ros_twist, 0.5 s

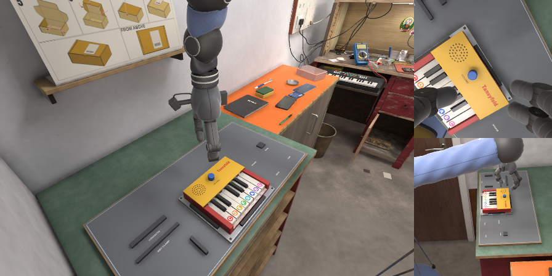R 767 -123 165, 0 0 -100, 47 -88 0, 64, tips 0 -44 171, 15 43 172, -15 43 172. Camera 629 293 524, 25 -75 -60, -96 -29 -4

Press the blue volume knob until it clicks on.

twist: {linear: {x: 0.000, y: 0.000, z: 0.073}, angular: {x: 0.00, y: 0.00, z: 0.00}}
gripper: {position: 0.064}
thumb: {thumb_x: 0.000, thumb_y: 0.001, thumb_z: -0.001}
index: {index_x: 0.000, index_y: 0.000, index_z: 0.000}
middle: {middle_x: 0.000, middle_y: 0.000, middle_z: 0.000}
